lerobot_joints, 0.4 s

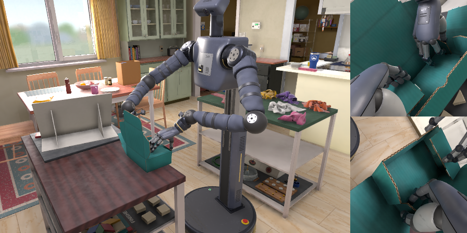R joints 53 22 -76 74 74 -58 -69, 541 -48 849, 29 -15 -94, -29 93 -24, 22, tips 19 46 123, 21 59 123, 2 106 125, -12 106 121, -27 99 105. L joints 24 45 -68 119 -9 -57 68, 447 110 888, 25 -8 -97, -93 25 -26, 82, tips 16 1 124, 22 -95 126, 3 -97 125, -12 -96 121, -28 -97 106. Torso joints 811. Base. Camera 901 1135 1468, -44 -83 -34, -88 47 -2
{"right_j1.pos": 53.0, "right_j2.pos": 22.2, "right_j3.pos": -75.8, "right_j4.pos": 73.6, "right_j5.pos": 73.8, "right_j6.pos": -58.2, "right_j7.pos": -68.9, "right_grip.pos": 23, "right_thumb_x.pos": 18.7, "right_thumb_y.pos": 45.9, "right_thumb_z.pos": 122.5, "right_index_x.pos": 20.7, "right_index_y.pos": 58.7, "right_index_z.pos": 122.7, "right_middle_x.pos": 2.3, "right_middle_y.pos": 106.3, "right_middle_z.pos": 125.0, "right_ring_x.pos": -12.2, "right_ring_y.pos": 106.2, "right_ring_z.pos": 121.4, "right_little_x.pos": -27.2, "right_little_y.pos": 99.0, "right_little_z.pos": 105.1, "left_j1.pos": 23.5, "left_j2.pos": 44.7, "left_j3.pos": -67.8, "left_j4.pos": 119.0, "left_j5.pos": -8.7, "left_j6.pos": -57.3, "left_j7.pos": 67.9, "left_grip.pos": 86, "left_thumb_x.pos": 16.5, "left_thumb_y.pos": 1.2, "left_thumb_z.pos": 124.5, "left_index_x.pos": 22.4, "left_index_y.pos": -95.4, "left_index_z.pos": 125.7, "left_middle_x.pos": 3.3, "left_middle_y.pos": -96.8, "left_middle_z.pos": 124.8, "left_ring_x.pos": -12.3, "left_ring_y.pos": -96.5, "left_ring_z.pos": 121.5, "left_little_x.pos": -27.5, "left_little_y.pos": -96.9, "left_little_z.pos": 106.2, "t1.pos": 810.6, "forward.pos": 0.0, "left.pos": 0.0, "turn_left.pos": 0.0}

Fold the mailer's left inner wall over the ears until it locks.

{"right_j1.pos": 52.8, "right_j2.pos": 21.1, "right_j3.pos": -76.8, "right_j4.pos": 71.4, "right_j5.pos": 73.1, "right_j6.pos": -58.6, "right_j7.pos": -69.2, "right_grip.pos": 7, "right_thumb_x.pos": 20.3, "right_thumb_y.pos": 67.9, "right_thumb_z.pos": 111.3, "right_index_x.pos": 20.1, "right_index_y.pos": 43.1, "right_index_z.pos": 116.3, "right_middle_x.pos": 4.0, "right_middle_y.pos": 107.5, "right_middle_z.pos": 125.7, "right_ring_x.pos": -12.1, "right_ring_y.pos": 106.4, "right_ring_z.pos": 121.3, "right_little_x.pos": -27.4, "right_little_y.pos": 100.4, "right_little_z.pos": 104.4, "left_j1.pos": 32.6, "left_j2.pos": 42.9, "left_j3.pos": -71.1, "left_j4.pos": 114.4, "left_j5.pos": 11.9, "left_j6.pos": -61.4, "left_j7.pos": 58.9, "left_grip.pos": 87, "left_thumb_x.pos": 15.2, "left_thumb_y.pos": 2.7, "left_thumb_z.pos": 124.6, "left_index_x.pos": 21.4, "left_index_y.pos": -96.2, "left_index_z.pos": 125.7, "left_middle_x.pos": 3.6, "left_middle_y.pos": -96.3, "left_middle_z.pos": 125.1, "left_ring_x.pos": -12.2, "left_ring_y.pos": -96.6, "left_ring_z.pos": 121.5, "left_little_x.pos": -27.4, "left_little_y.pos": -97.1, "left_little_z.pos": 106.4, "t1.pos": 810.2, "forward.pos": 0.0, "left.pos": 0.0, "turn_left.pos": 0.0}
